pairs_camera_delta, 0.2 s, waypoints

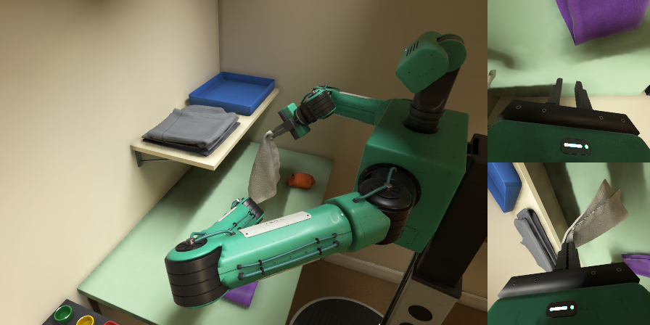R 110 -103 1133, -63 37 68, 54 84 4, 2. L -65 245 1082, -38 48 79, -73 38 -57, 26. Base. Camera 953, 2 -83 -56

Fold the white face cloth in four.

R: position x=+0 y=+0 z=+0 rotation rx=+0.1 ry=+0.0 rz=+0.0 grip=-2 | L: position x=-1 y=+1 z=+0 rotation rx=+0.2 ry=+0.1 rz=+0.1 | base forward=+0 left=+0 turn_left=+0.0
